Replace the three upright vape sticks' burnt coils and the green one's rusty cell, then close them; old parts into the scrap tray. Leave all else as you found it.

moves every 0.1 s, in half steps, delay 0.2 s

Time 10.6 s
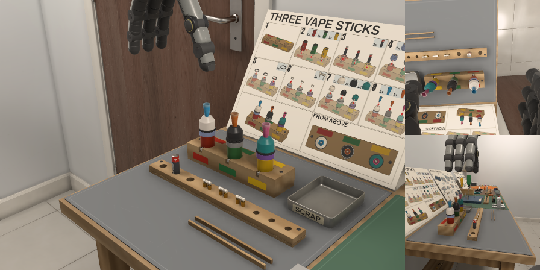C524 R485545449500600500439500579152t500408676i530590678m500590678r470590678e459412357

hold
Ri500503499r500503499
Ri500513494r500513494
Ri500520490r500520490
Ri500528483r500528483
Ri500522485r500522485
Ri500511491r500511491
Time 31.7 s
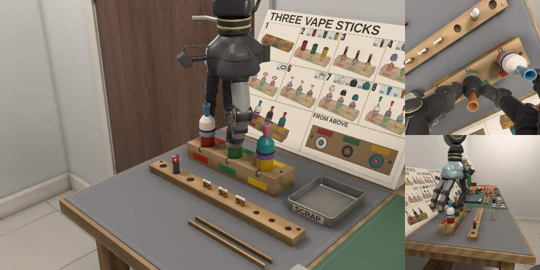C524 R512582449500600500488500599028t500473676i530596676m500524678r470596676e484431372

R498500499500592500500t500499500m500501500
R500500500500600500500t500495500i500502499m500505500r500502499
R498500499500600500500t500493500i500514492m500507500r500515492
R501500498500600500500t500494500i500520488m500505500r500520488
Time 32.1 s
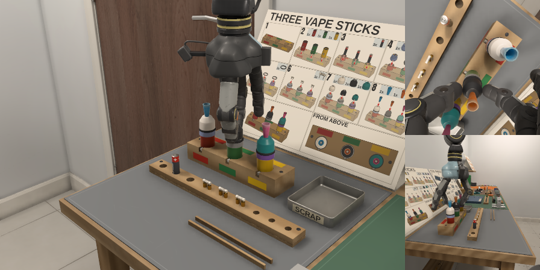C524 R512582449500600500546500589031t500472676i530596676m500526678r470596676e478430377

R501500498500600500500t500497500i500520487r500519488
R500498500500600500500i500513490r500514490
R500500500500598500500t500502500i500511491m500498500r500511491
R500500500501584498500t500505500i500507494m500495500
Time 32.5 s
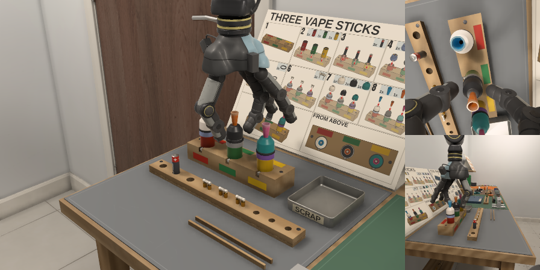C524 R512582449500600500595500532042t500466676i530616664m500532678r470616664e469429383

R498500499501568498500t500505500m500495500
R498498499500544500500t500505500m500495500
R500500500500524500500t500505500m500495500
R502500501500502500500t500505500m500495500
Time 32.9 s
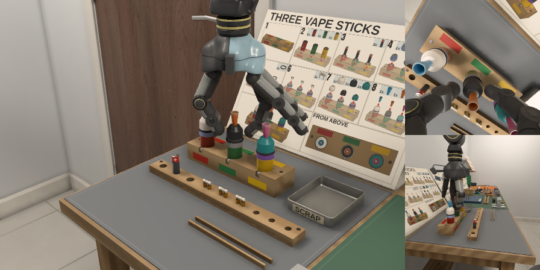C524 R512582449500600500596500473034t500470676i530625657m500527678r470624657e463429387

R500500500500484500500t500501500m500497499r500500501
R501500498500458500500t500503498i500498502m500492497r500497503
R501500498500434500500t500506497i500494505m500488495r500493506
R500498500500416500500t500507497i500490508m500487495r500493506
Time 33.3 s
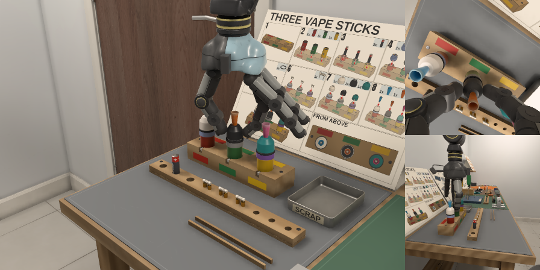C524 R512582449500600500597500476029t500473676i530625657m500525678r470625657e464429386

R500498500500406500500t500508498m500487496r500492506
R500498500500400500500i500492506r500492506
R500498500500398500500i500492505r500492506
R500498500500400500500i500492505r500492505
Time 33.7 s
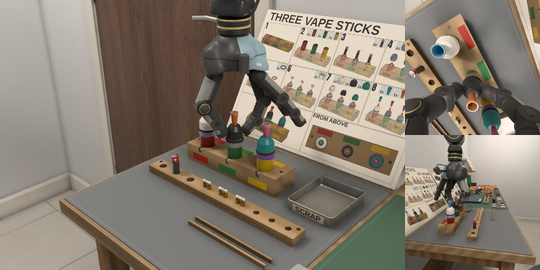C524 R512582449500600500591500540026t500474675i530615665m500523677r470616664e472429381

R500498500500400500500i500492505m500488496r500492505
R500498500500400500500i500492505r500492505e546508469
R500498500500404500500i500492505r500492505
R500498500500420500500i500494503r500492504
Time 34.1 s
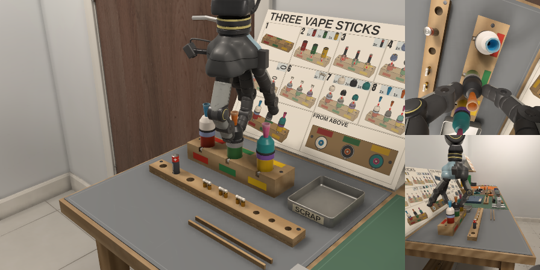C524 R512582449500600500537500593026t500474675i530606671m500523678r470606670e481430375

R500498500500440500500t500506498i500497501m500491497r500497502
Rt500502499i500502499m500497499r500502499
R500498500500502500500t500499500i500504498m500501500r500505497
R500498500500528500500
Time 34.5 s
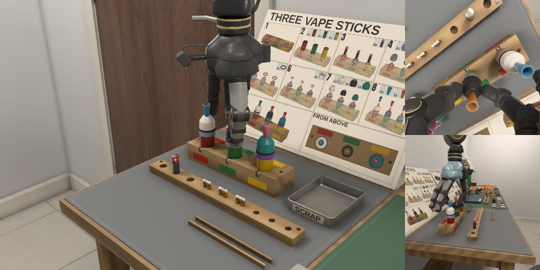C524 R512582449500600500483500599026t500474675i530599675m500523678r470600675e486431371

R500500500500550500500t500499500m500501500
R498500499500574500500t500499500
R498500499499592502500t500497500m500503500
R498500499500600500500t500494500i500508495m500505500r500507496
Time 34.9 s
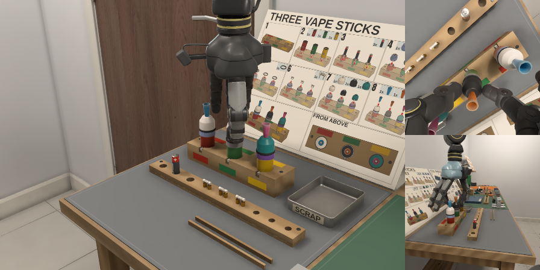C524 R512582449500600500510500599030t500472676i530602673m500525678r470604672e482430374

R500500500500600500500t500495500i500515490m500505500r500513492
R498498499500600500500i500516489r500515490
R500498500500600500500i500513490m500502500r500513490
R500500500500600500500i500509493r500508493
